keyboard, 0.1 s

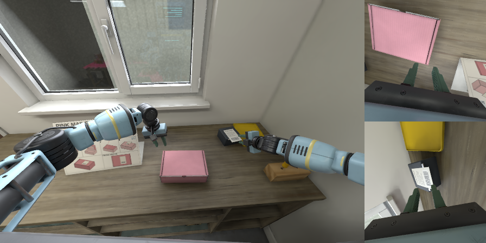R 360 552 509, -18 63 76, 11 78 -62, 30. L -115 505 431, 17 98 0, -98 17 -1, 36. Base. Camera 679, 0 63 78, 100 0 0

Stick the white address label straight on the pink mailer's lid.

R> d1 f1 w1 q1
